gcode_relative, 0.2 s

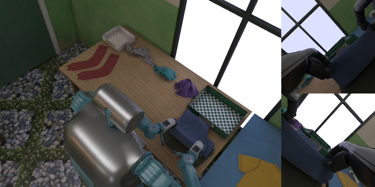R 461 -262 120, 43 2 -90, 90 3 43, 0, tips 14 44 122, 22 57 125, 5 57 125. L 456 -62 121, 43 -3 -90, -90 6 -44, 1, tips 17 -42 123, 21 -59 126, 4 -57 125. Base. Camera -239 -433 1538, 42 40 -82, 72 -69 3

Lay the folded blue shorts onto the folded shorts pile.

T1 G91 G1 X-10.0 Y0.0 Z-2.1 A-0.2 B0.5 C0.0 S0.0
T2 G91 G1 X-9.1 Y-0.4 Z-2.9 A0.3 B0.5 C-0.6 S0.0
